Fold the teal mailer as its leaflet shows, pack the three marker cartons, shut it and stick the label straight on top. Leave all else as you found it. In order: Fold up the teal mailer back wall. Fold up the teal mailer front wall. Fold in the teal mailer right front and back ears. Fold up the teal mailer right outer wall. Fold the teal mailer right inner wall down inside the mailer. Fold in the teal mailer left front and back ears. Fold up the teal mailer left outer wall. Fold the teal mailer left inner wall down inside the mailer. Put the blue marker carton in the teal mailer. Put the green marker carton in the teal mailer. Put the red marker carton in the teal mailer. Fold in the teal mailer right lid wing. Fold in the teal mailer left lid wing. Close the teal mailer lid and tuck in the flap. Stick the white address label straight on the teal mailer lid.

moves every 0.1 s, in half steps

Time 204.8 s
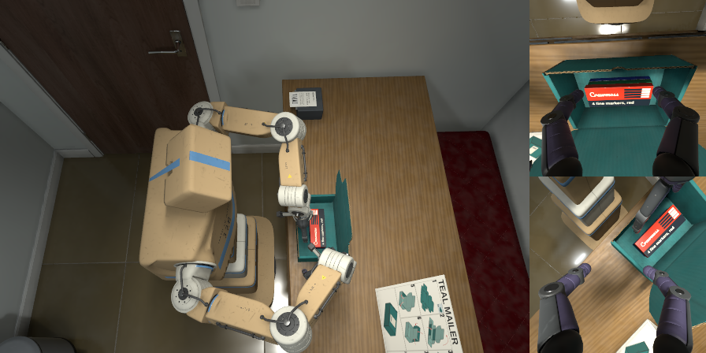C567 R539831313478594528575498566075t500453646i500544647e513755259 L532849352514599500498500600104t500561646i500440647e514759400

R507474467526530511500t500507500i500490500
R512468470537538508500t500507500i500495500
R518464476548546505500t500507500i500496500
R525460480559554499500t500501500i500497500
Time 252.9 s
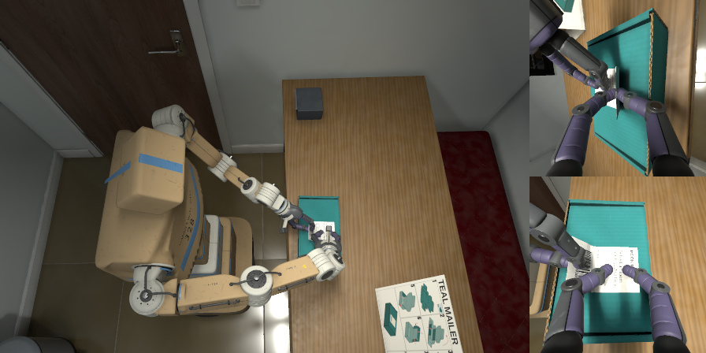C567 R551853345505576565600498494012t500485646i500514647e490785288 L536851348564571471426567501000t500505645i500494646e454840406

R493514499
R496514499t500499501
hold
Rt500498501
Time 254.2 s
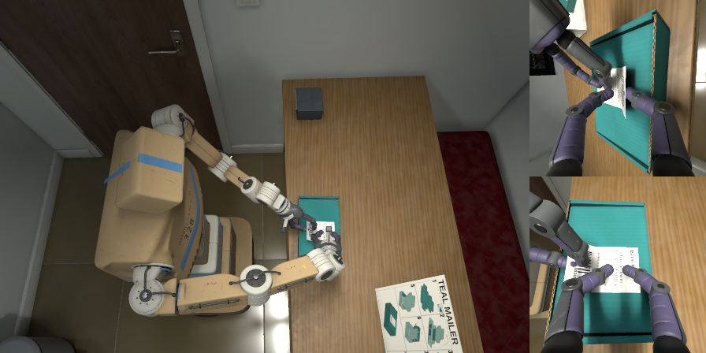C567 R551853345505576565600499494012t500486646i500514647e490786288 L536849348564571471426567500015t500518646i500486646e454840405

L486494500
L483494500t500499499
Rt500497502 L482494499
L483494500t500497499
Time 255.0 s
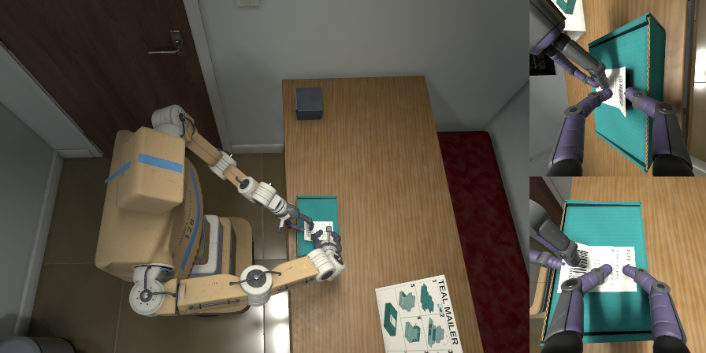C567 R551853345504576565600499494014t500484647i500514647e490785288 L533849348564571471426567500016t500518646i500485646e454841408

Rt500499501 L480494500t500497499
L475494500
Rt500500501 L475494500
L477494500
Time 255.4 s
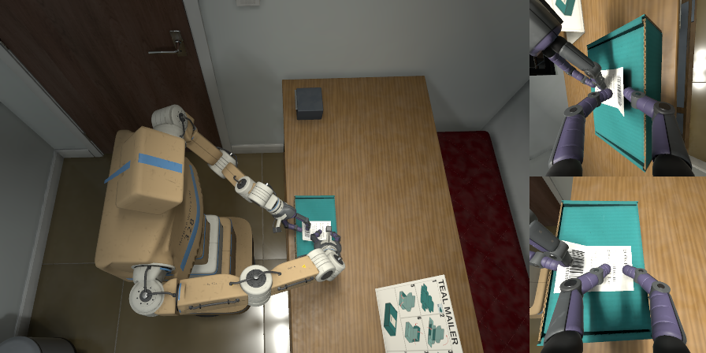C567 R550853345504575565600499495016t500482647i500514647e490785288 L530849348565571471426568500015t500516646i500485646e454841410

Rt500502500 L480494500t500498498
Rt500503500 Lt500499499
Lt500501501
L500500500
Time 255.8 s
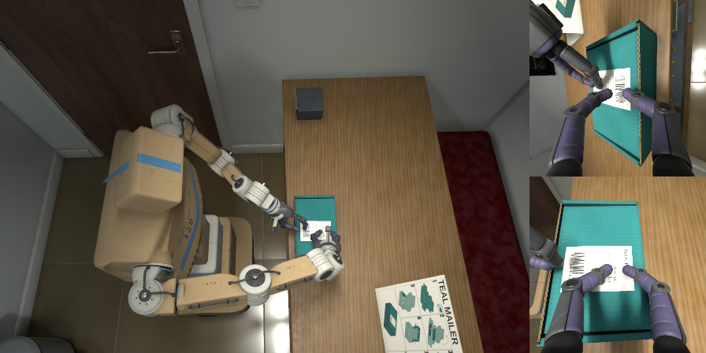C567 R550853345504576565600499494013t500484647i500514647e490786289 L528849348564571470426567500013t500515645i500485646e454841411

Lt500501501
hold
Rt500502500
L500498500
L501498499
hold
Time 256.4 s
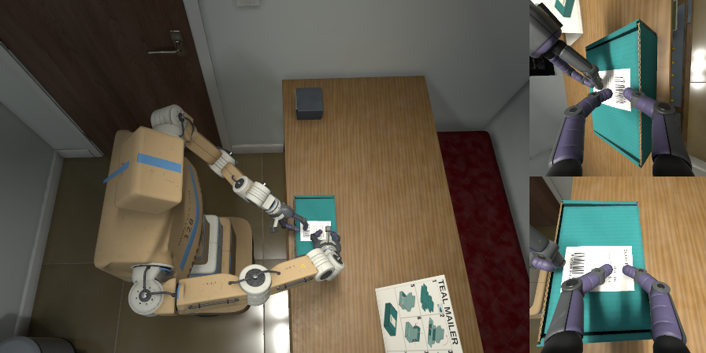C567 R550853345504576565600499494013t500484646i500514647e490786289 L528849348564571470426567501014t500516646i500485646e454841410

hold
hold
R499512499 L496486527t500503500i500496501
R499510499497500497500t500501500i500502500 L492472554t500506500i500493501
R497508500 L492466571t500506500
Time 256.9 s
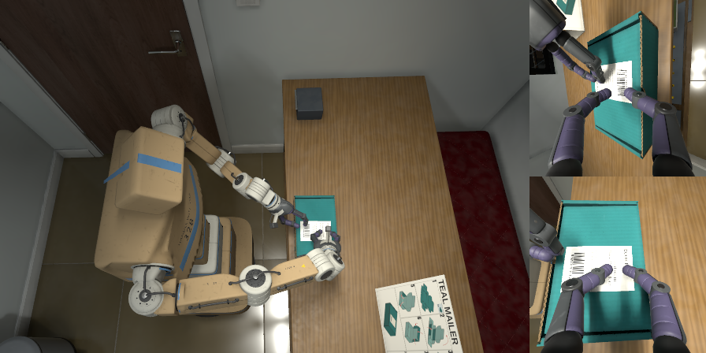C567 R550853345504576565600499495014t500484646i500515647e490786288 L528846353564571470426567500020t500519646i500482647e452842411

R496506501497498497500t500496499i500505500 L494466578t500505500i500495500
R492506500 L497470586t500506500i500494500e466514481
R489506500t500493500i500505500 L497472598
R486504497t500490501i500506500 L494474603t500508500i500492500e480504478
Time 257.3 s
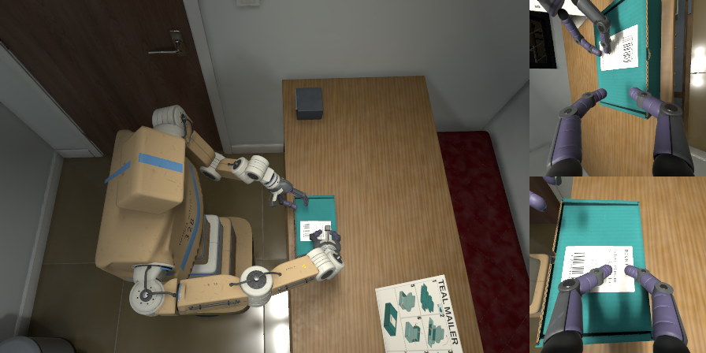C567 R550853345504576565600498496017t500484644i500518646e490785287 L527840371564571470426567500034t500526646i500475647e444846407

R483504497t500487502i500509501 L496474608t500504500i500495500e501498496
R483504497t500484502i500511501 L497474609t500509500i500491500e520494511
R483504497t500484502i500511500 L500472606t500504500i500495500e531490519
R482504499t500482502i500510500 L498472608t500510500i500490500
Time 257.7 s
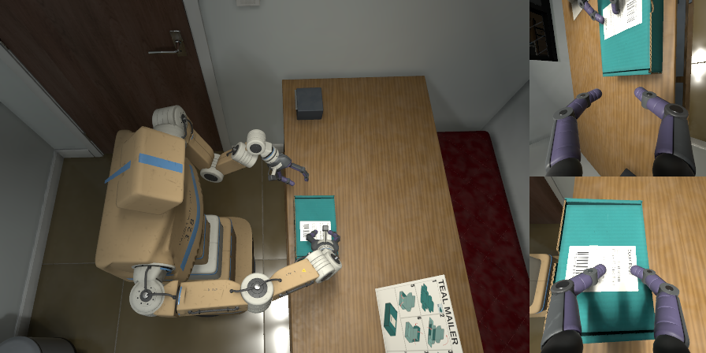C567 R548853345505576565600498495035t500475645i500527647e491785283 L526836390564571469426567500048t500533646i500468647e446845407

R483502500t500488501i500510500 L498474602t500504500i500495500
R484502499t500495500i500509500 L499482569t500506500i500494500
R484502499t500495500i500511500 L499490533
R484500499i500510500 L499496510
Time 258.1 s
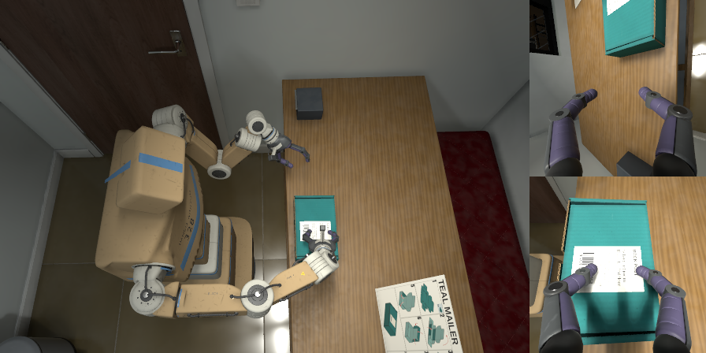C567 R546854345505576564600498496058t500461646i500536646e491785279 L526832407564571470426567500063t500541646i500461647e451843409

R484500496t500495500i500510500
R487500496
Rt500504499i500494500
R493492499t500515498i500478498
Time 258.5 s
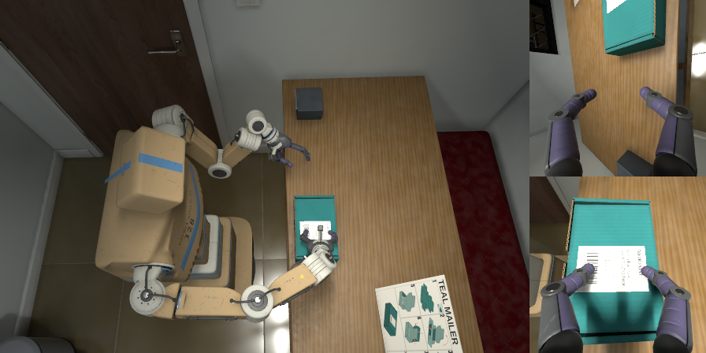C567 R544854345505576564600498496069t500458646i500543646e491786276 L526832407564571470426567500065t500541646i500460647e451843410

R493484496t500525495i500463492
R494468489t500526494i500463489
R493458476t500489502i500515503
R488454452503502500500t500479505i500528507
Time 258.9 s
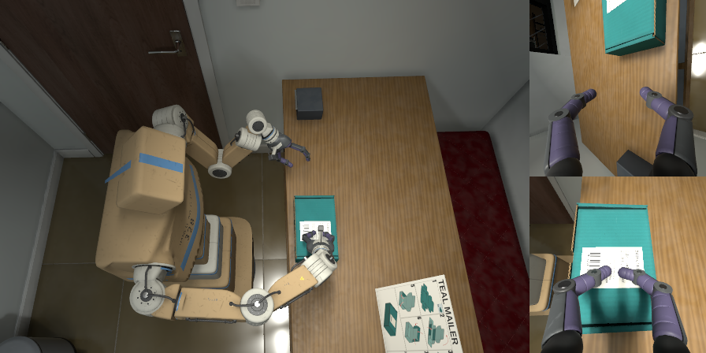C567 R544848343505576564600498495013t500481642i500510640e491783272 L526832408564571470426567501065t500541646i500460647e451843410

R481458428507504501500t500489504i500520507e485486412
R475462408510504501500t500490501i500515501e473490396
R471466401513504501500t500496500i500506500
R471466399513506501500t500490500i500510500
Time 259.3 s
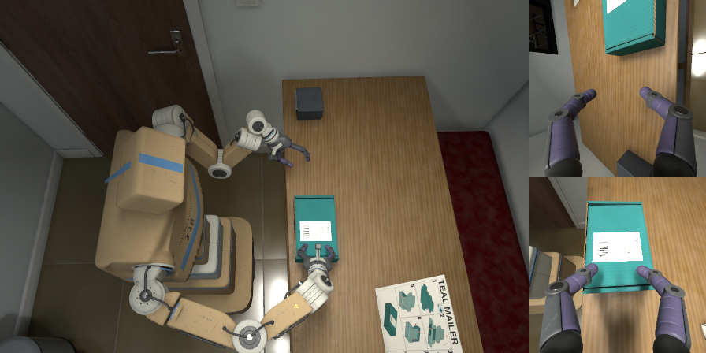C567 R540841326507572569600498492061t500461647i500538647e486782251 L526832407564571470426567501065t500541646i500460647e451843410

R469466397513506501500t500496500i500505500
R469466397513504501500t500494500i500507500
R469470403513502501500t500495500i500506500
R476474421510502501500
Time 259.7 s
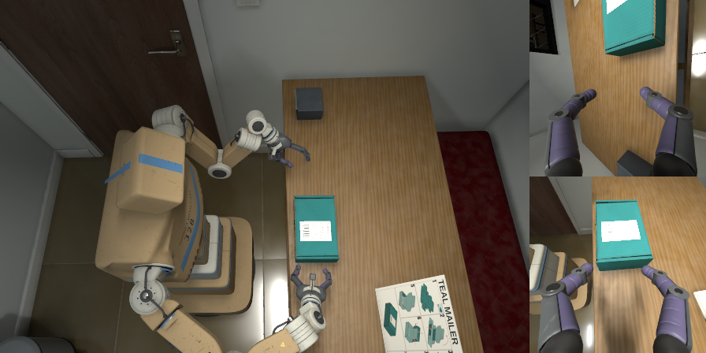C567 R534834305510566574599499488075t500454646i500545647e475782233 L526832407564571470426567501065t500541646i500460647e451843410

R482480446506502500500
R491488477
R496494493501500501500
hold
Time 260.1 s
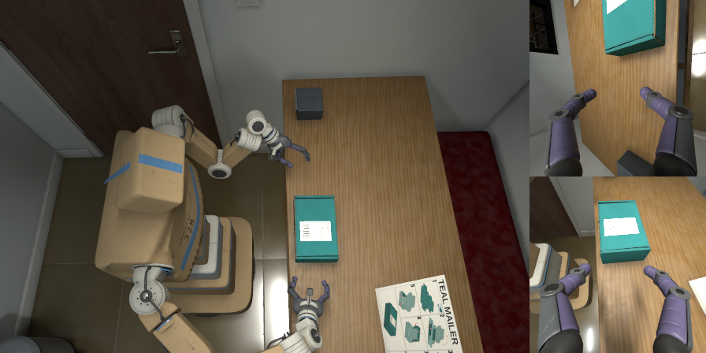C567 R533832297511564576599500486079t500452646i500548647e471781228 L526832407564571470426567501065t500541646i500460647e451843410

R497498503
hold
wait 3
R497498506 L497498503
hold
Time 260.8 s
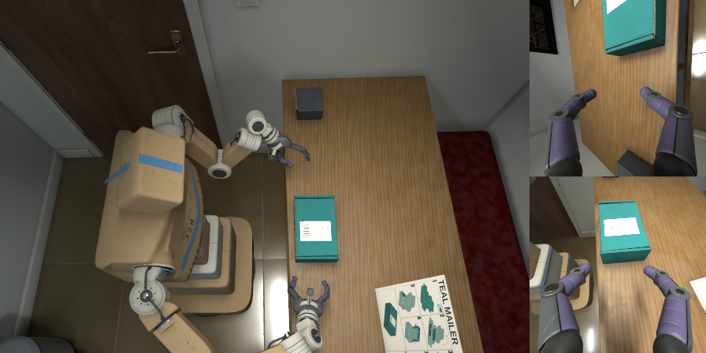C567 R533832298510564576599500487079t500452646i500548647e471782228 L526832407564571470426567501065t500541646i500460647e451843410

hold
R497496503
hold
hold
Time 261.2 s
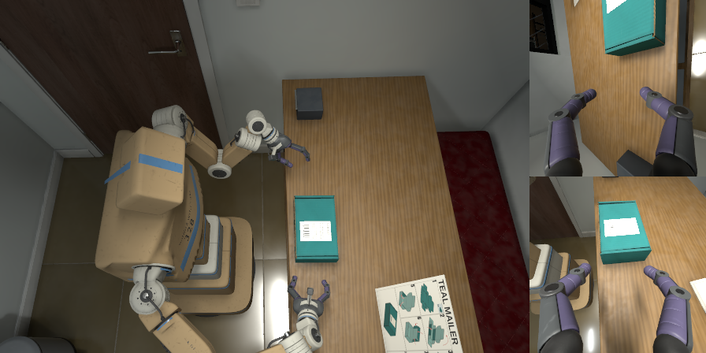C567 R533832298510564576599500486079t500452646i500548647e471782228 L526832407564571470426567501065t500541646i500460647e451843410

hold
hold
hold
hold
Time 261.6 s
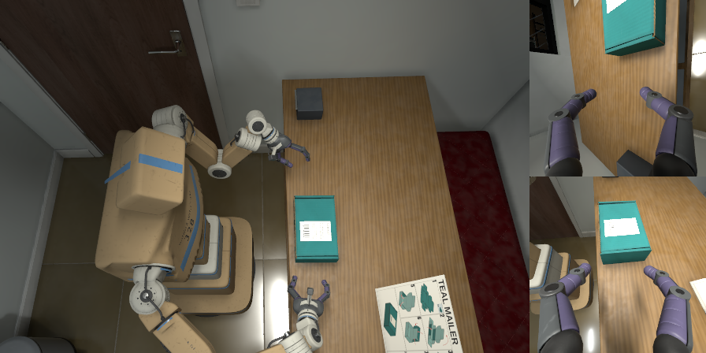C567 R533832298510564576599500487079t500452646i500548647e471782228 L526832407564571470426567501065t500541646i500460647e451843410

done
